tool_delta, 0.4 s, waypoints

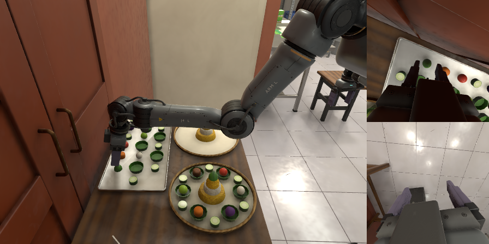R 817 611 1112, 0 100 0, 97 0 24, 94. L -248 595 661, -24 97 -4, -20 0 98, 42. Base. Camera 1462, 0 55 83, 100 0 0

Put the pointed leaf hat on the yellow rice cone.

R500500500 L491500538500500500500 B500500500
